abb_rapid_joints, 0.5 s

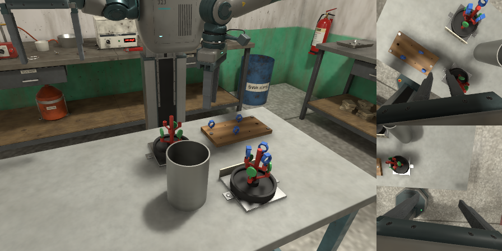R joints 135 71 -118 115 108 -97 42, 471 -441 298, 0 0 -100, 0 -100 0, 128. L joints 105 12 -107 96 104 -75 128, 577 -23 161, 0 0 -100, 74 -67 0, 41. Torso joints 685. Base. Camera 1206 -315 480, -81 29 -51, 32 95 2
T_ROB_R: MoveAbsJ [134.8,71.3,-118.3,115.1,108.2,-97.5,41.5], vmax, fine, tool0;
T_ROB_R: g_MoveTo 128.0;
T_ROB_L: MoveAbsJ [105.2,11.7,-107.3,95.8,103.5,-74.5,128.1], vmax, fine, tool0;
T_ROB_L: g_MoveTo 41.5;
Set_torso [684.7];
Set_base [0.0,0.0,0.0];

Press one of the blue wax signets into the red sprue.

T_ROB_R: MoveAbsJ [134.8,71.4,-118.3,115.1,108.2,-97.5,41.5], vmax, fine, tool0;
T_ROB_L: MoveAbsJ [100.1,22.3,-110.8,103.7,95.2,-71.1,101.7], vmax, fine, tool0;
Set_base [0.0,-0.1,0.0];
